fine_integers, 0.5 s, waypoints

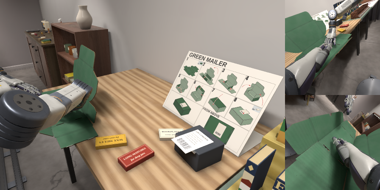R 424 -140 789, 1 -2 -100, -8 100 -2, 31, tips 56 104 74, 27 144 96, 6 156 99, -17 145 97, -40 123 85. L 261 68 870, -5 -35 -94, -77 60 -19, 30, tips 55 -104 75, 27 -143 97, 5 -153 102, -17 -141 102, -40 -123 85. Base. Camera 209 -900 1293, 56 70 -44, 78 -63 0
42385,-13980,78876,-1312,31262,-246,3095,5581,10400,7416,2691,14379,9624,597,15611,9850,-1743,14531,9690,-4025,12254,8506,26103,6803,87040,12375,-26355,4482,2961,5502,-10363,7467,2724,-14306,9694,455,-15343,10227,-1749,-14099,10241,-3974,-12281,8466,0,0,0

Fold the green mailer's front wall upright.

42153,-14241,78357,-1499,31322,-862,1582,5549,10328,7494,2649,14385,9635,906,14060,11420,-1839,14419,9804,-4021,12255,8503,28592,4528,88998,15320,-22221,4797,2933,5585,-10331,7466,2652,-14320,9679,456,-15340,10230,-1738,-14533,9709,-3964,-12265,8485,2,-5,-2
